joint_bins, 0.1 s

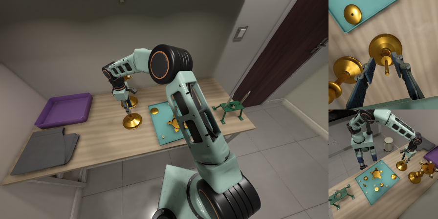R joints -36 52 29 72 -27 64 -36, 399 479 932, 1 -3 -100, -96 -26 0, 46. Torso joints 374. Base. Camera -6 151 1503, 61 13 -78, 21 -98 0

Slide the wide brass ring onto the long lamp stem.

131 127 127 126 124 135 116 139 128 128 128 128
